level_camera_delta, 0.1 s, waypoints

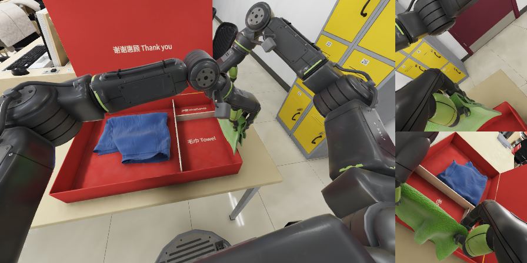R 98 320 477, 13 99 2, -97 13 -18, 4, tips 16 41 123, 16 61 126, 4 59 126, -13 52 122, -27 54 109. L 131 334 311, 11 99 5, -98 12 -17, 5, tips 14 -32 125, 22 -51 126, 5 -53 126, -12 -48 121, -27 -52 108. Base. Head -16 49. Camera 520, 0 75 66, 100 0 0

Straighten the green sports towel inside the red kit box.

R522499508500500499496t503531483i504476490m501489495r500500500l500501500 L524499501496499499495t506458479i497522489m500513493r501505498l500499501 B500499500 E503500
